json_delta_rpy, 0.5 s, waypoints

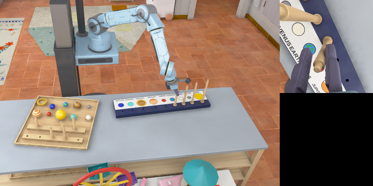R 492 -491 126, 41 -9 -91, -20 -98 1, 22. Camera 27 -1695 1199, 15 75 -65, 99 -15 5

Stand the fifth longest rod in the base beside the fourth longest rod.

{"arm": {"position": {"x": -14.7, "y": -6.7, "z": 62.1}, "rotation": {"roll": 0.1, "pitch": -0.4, "yaw": -0.5}, "grip": 0.39}}
